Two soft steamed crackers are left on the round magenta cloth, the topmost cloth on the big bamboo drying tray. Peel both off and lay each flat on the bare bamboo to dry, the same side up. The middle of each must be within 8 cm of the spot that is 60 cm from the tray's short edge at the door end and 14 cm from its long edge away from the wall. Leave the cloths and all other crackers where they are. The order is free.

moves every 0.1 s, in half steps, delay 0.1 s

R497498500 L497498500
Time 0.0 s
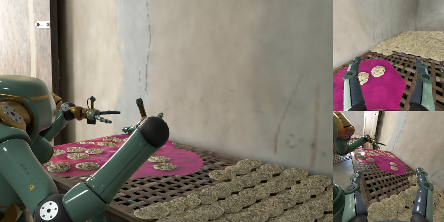C510 R486550502481507598591464520083t500451596i500549597e448585439 L454568611598507482481517403083t500550596i500451597e372604588

R497494500 L497494500
R497482500e501490508 L497484500e497484503
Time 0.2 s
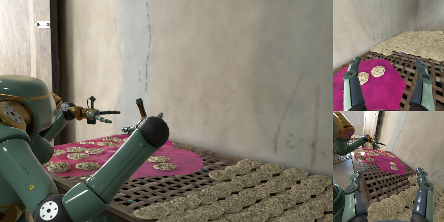C510 R486550502481507598591464520083t500451596i500549597e448585439 L453567611598507482481517403083t500550596i500451597e372604589

R496468499e500476513 L498470499e496468502
R496458499e498464512 L497458500e495458503
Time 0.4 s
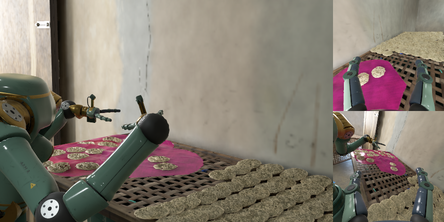C510 R486547502481507598591464520083t500450596i500549597e448584440 L453565611598507482481517403083t500550596i500451597e372602589

R498448499e504456511 L496448499e497454510
R498448499e504456511 L498448499e497454510
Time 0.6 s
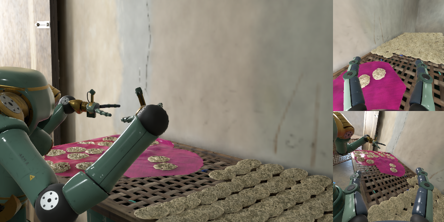C510 R486542502481507598591464520083t500450596i500549597e448580441 L453560611598507482481517403083t500550596i500451597e371598589

R497452500e501456508 L498452499e496454507
R497456500e499458507 L498456499e496456505
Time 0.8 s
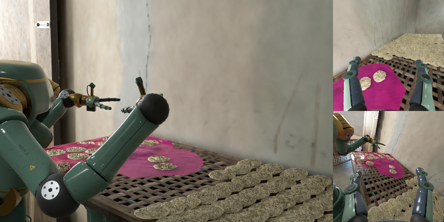C510 R486536501481507598591464520083t500450596i500549597e448573442 L453553611598507482481517403083t500550596i500451597e371590591

R498456499e499458507 L497456500e498458506
R498458499e499458507 L497456500e499460504
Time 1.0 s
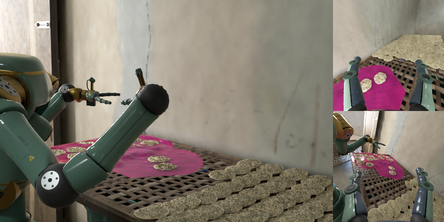C510 R486532501481507598591464520083t500450596i500549597e448571443 L453550611598507482481517403083t500550596i500451597e371588591

R497458500e499458507 L498458499e499458504
R497458500e499460507 L498458499e497458503
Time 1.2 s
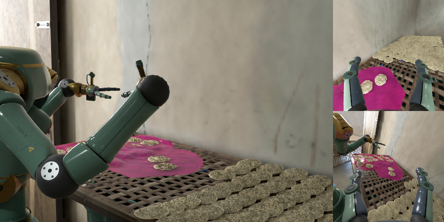C510 R486527501481507598591464520083t500450596i500549597e448566443 L453545611598507482481517403083t500550596i500451597e371583592

R498460499e499460507 L497460500e499458502
R498462499e499460507 L498460499e499458502
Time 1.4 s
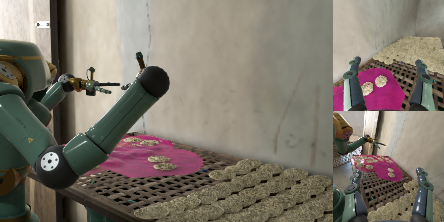C510 R486522502481507598591464520083t500450596i500549597e448560444 L453540611598507482481517403083t500550596i500451597e370576592

R500468500e496464507 L498466499e497462497
R500480500e496476507 L500480500e497472495
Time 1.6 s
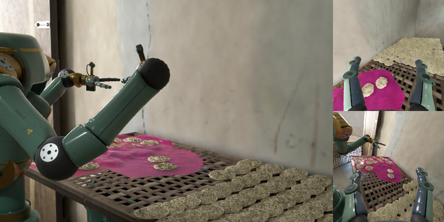C510 R486519502481507598591464520083t500450596i500549597e448557445 L453537611598507482481517403083t500550596i500451597e370574592

hold
L497498500
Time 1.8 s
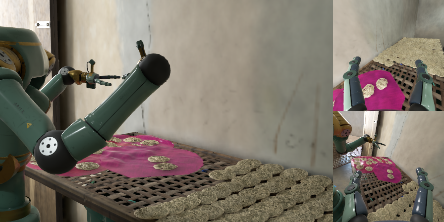C510 R486518502481507598591464520083t500450596i500549597e447554445 L454535611598507482481517403083t500550596i500451597e370570591

hold
hold
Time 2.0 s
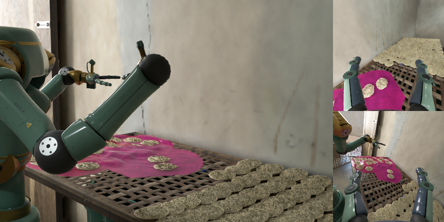C510 R486518502481507598591464520083t500450596i500549597e447554445 L454535611598507482481517403083t500550596i500451597e370571591

L508512499499496504500t500498500i500504500
L520528501498490509500t500488500i500512500
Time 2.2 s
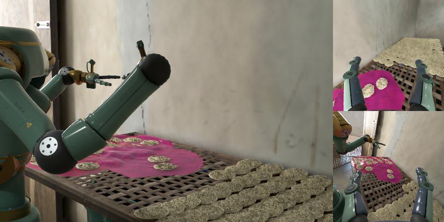C510 R486518502481507598591464520083t500450596i500549597e447554445 L454536611598508483482516403083t500549596i500452597e369571591

L530542501497484513500t500488500i500512500
L537552502496478517500t500490500i500511500
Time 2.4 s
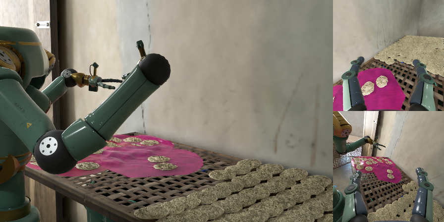C510 R486518502481507598591464520083t500450596i500549597e447554445 L458541611598513488486515402068t500540597i500461597e370571591

L543560504496476520500t500493500i500511500
L547564505495476522500t500494500i500511500
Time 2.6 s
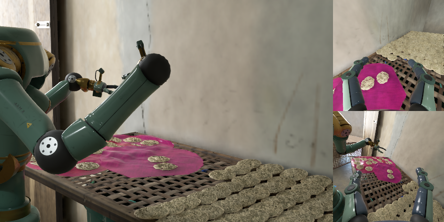C510 R486518502481507598591464520083t500450596i500549597e447554445 L463548612598520497494512401058t500536597i500466597e371572591

L549566504495476522500t500495500i500511500
L547566505495474522500t500495500i500510500
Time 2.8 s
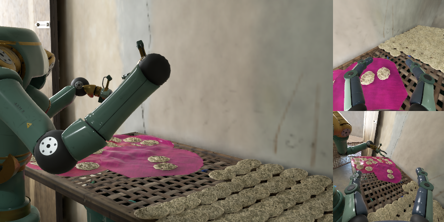C510 R486518502481507598591464520083t500450596i500549597e447554445 L468556612596528505502510401048t500532597i500473597e376574590

L547566505495474522500t500494500i500505500
L547566505495474522500t500492500i500504500
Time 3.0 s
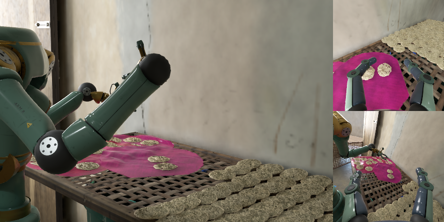C510 R486518502481507598591464520083t500450596i500549597e447554445 L472561613593534512509509401042t500530597i500477597e379576589

L547566505495474522500t500492500
L549566504495476522500t500498499i500509498
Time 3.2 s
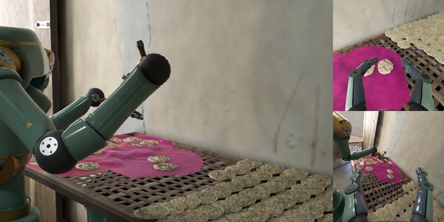C510 R486518502481507598591464520083t500450596i500549597e447554445 L478569614589542520518508402035t500525597i500479597e386579586

L549566504495476522500t500488496i500523491
L549566507495474522500t500498500i500499500
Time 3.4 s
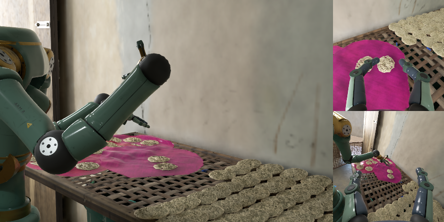C510 R486518502481507598591464520083t500450596i500549597e447554445 L485578614581551528528508404022t500521596i500488595e396583581

L549564507495474522500
L549564504495476522500
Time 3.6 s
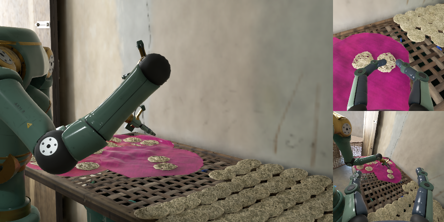C510 R486518502481507598591464520083t500450596i500549597e447554445 L489584615575557533535509407018t500518596i500489595e400583579

L547564503496476520500
L543560504496478520500
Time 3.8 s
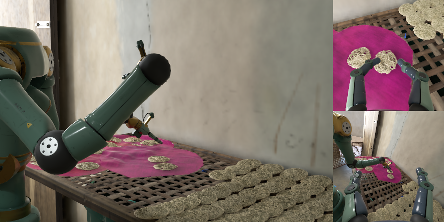C510 R486518501481507598591464520083t500450596i500549597e447554445 L494591616567563539542510410028t500520597i500481597e408584576

L536548504496482517500
L527536502497486513500
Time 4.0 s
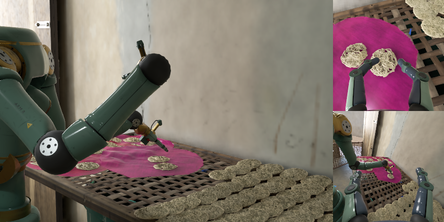C510 R486518501481507598591464520083t500450596i500549597e447554445 L500599616558569543549512414029t500520597i500480597e418582573

L514518501
hold
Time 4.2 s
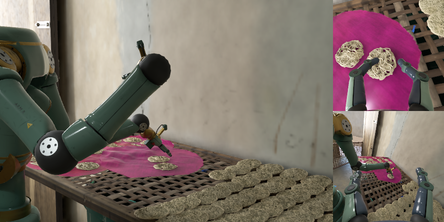C510 R486518501481507598591464520083t500450596i500549597e447554445 L502602616554571545552513415029t500520597i500480597e421581572

hold
L497498500
hold
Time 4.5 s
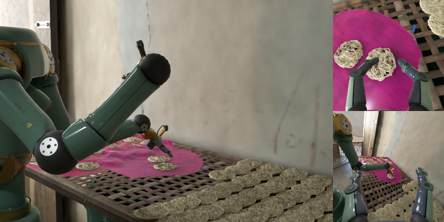C510 R486518501481507598591464520083t500450596i500549597e447554445 L502601616554571545552514415029t500520597i500480597e421581572

hold
L496498502500498500500
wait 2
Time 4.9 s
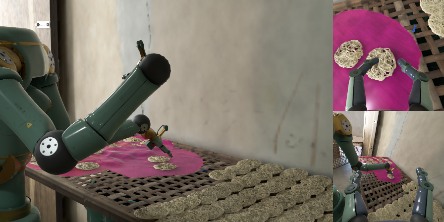C510 R486518501481507598591464520083t500450596i500549597e447554445 L502601616554571545552514416029t500520597i500480597e421581572

hold
L499514502
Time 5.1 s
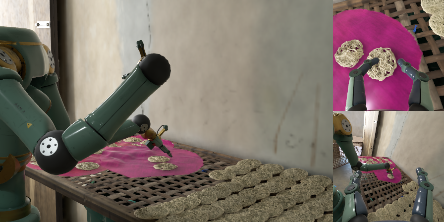C510 R486518501481507598591464520083t500450596i500549597e447554445 L502601616554571545552514416029t500520597i500480597e421581572

L500530503
L500540503
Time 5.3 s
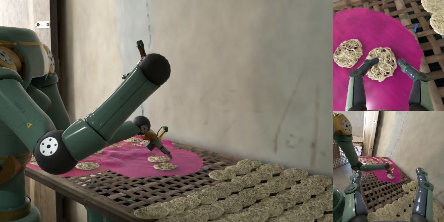C510 R486518501481507598591464520083t500450596i500549597e447554445 L502604617554571545552514416029t500520597i500480597e421581572

L502542501
L502538501
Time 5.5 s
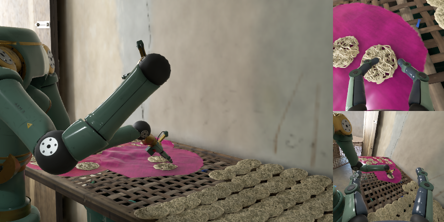C510 R486518501481507598591464520083t500450596i500549597e447554445 L502608617554571545552514416029t500520597i500480597e421581572

L500530503
L499524502
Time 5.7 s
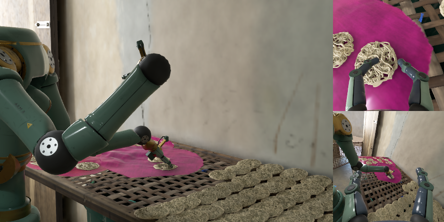C510 R486518501481507598591464520083t500450596i500549597e447554445 L503612617554571545552514416029t500520597i500480597e421581572

L499516502
L499510502
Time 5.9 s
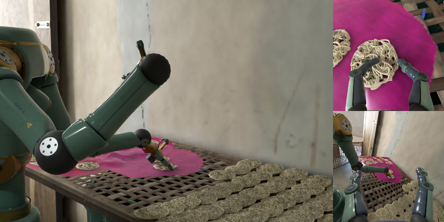C510 R486518501481507598591464520083t500450596i500549597e447554445 L503614617554571545552514416029t500520596i500480597e422581572

hold
hold
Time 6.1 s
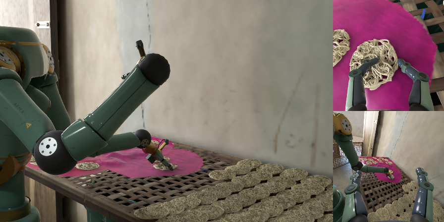C510 R486518501481507598591464520083t500450596i500549597e447554445 L503614617555571545552513416029t500519596i500479597e422581572

Li500501500
L496508502t500496500i500505500
L496506502
L496504502i500505500
Lt500496500i500505500
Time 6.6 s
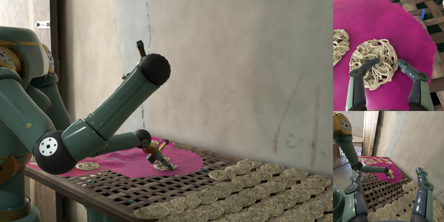C510 R486518501481507598591464520083t500450596i500549597e447554445 L503614617555571545552513416027t500518596i500481597e422581572

L497502503t500496500i500505500
Lt500496500i500505500
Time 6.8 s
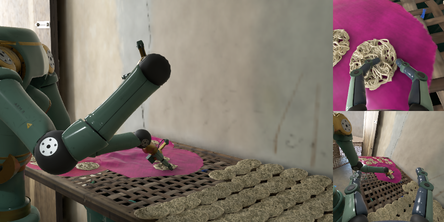C510 R486518501481507598591464520083t500450596i500549597e447554445 L503614617554571545552513416023t500517596i500482597e422581572

Lt500501500i500506500
L497502500
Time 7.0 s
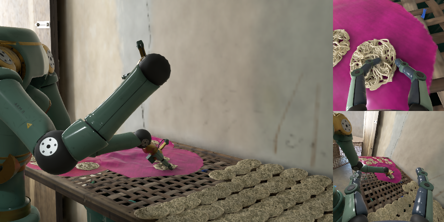C510 R486518501481507598591464520083t500450596i500549597e447554445 L503614617554571545552514416020t500516596i500485597e422581572

Li500506500
Li500506499
Li500507499
Li500507499
hold
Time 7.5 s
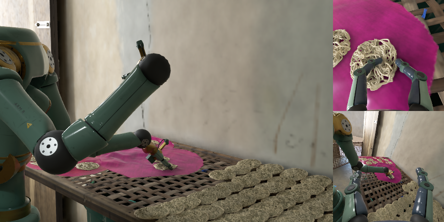C510 R486518501481507598591464520083t500450596i500549597e447554445 L503614617554571545552514416019t500516596i500486597e422581572

Li500507499
hold
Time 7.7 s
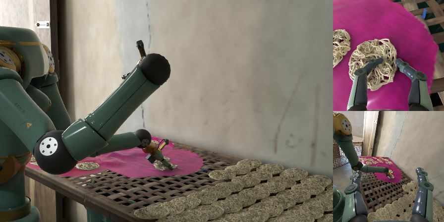C510 R486518501481507598591464520083t500450596i500549597e447554445 L503614618554571545552514416018t500516596i500488598e422581572

Li500507499
Lt500494498i500511495
Lt500481492i500528483
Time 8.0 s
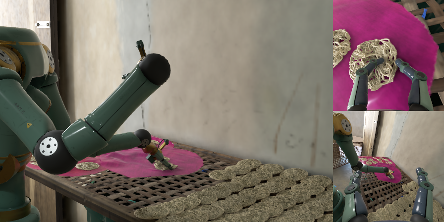C510 R486518501481507598591464520083t500450596i500549597e447554445 L503614618554571545552514416017t500516596i500489598e422581572

Lt500472483i500537467
Lt500474482i500534465
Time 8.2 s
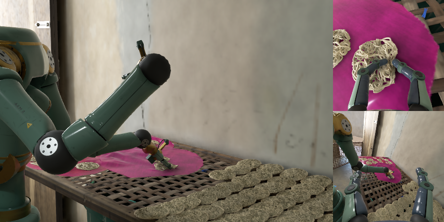C510 R486518501481507598591464520083t500450596i500549597e447554445 L503615618554571545552514416000t500508593i500497594e422581572

Li500532467
Li500531468
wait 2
L498492499
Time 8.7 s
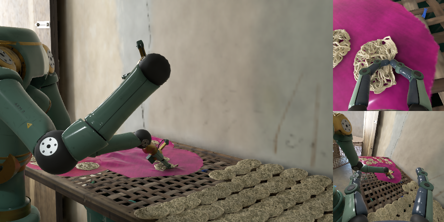C510 R486518501481507598591464520083t500450596i500549597e447554445 L503615617554571545552514416000t500507593i500497594e422581572

L500480497
L500464497
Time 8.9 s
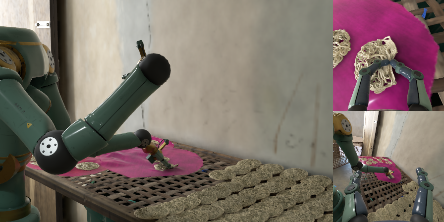C510 R486518501481507598591464520083t500450596i500549597e447554445 L503614617554571545552514416000t500507593i500497594e422581571

L500450497e502498507
L500440497
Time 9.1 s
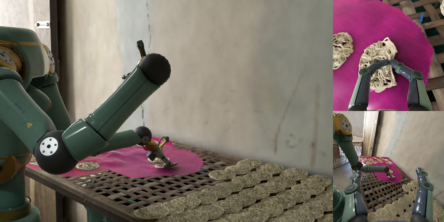C510 R486518501481507598591464520083t500450596i500549597e447554445 L503609617554571545552514416000t500507593i500497594e422581572

L501434496
L501440496
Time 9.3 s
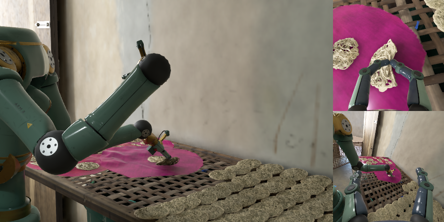C510 R486518501481507598591464520083t500450596i500549597e447554445 L503603617554571545552514416000t500507593i500497594e423581572

L500454497
L498474499
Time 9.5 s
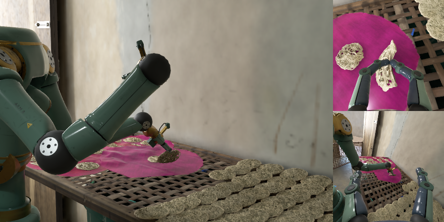C510 R486518501481507598591464520083t500450596i500549597e447554445 L503598616554571545552514416000t500507593i500497594e423581572

hold
hold
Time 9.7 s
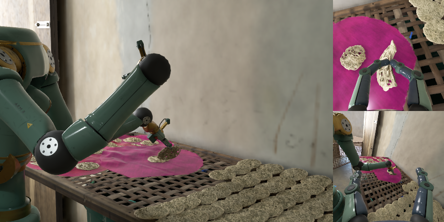C510 R486518501481507598591464520083t500450596i500549597e447554445 L503595616554571545552514416000t500507593i500497594e424580572

hold
L488498483499506502500
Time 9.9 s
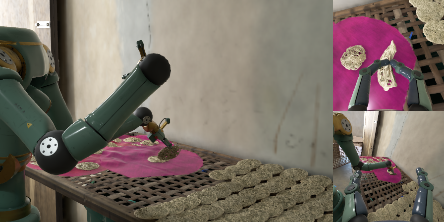C510 R486518501481507598591464520083t500450596i500549597e447554445 L503595616554571545552514416000t500507593i500497594e424580572

L478498464500514503500
L468500445500520503500
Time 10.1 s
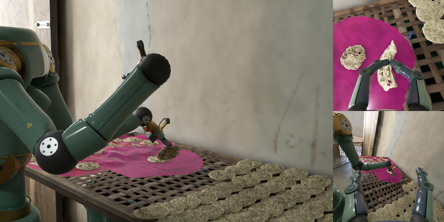C510 R486518502481507598591464520083t500450596i500549597e447554445 L503595615554572544551513415000t500507593i500497594e423581572

L460500429499526502500
L452498417499530504500e438514480
